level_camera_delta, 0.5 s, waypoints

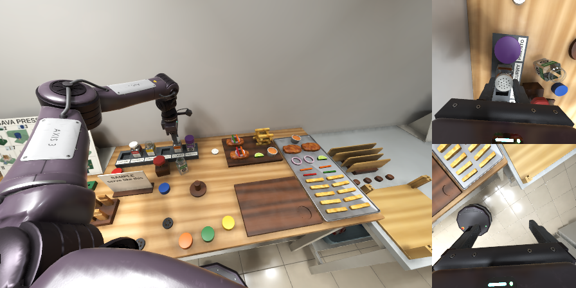R 581 351 33, 0 100 0, 94 0 -35, 110. L -209 505 549, 0 100 0, 15 0 -99, 38. Base. Head 20 44. Camera 619, 0 70 71, 100 0 0

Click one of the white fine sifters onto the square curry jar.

R499499498500500500500 L499490499500500500483 B500500500
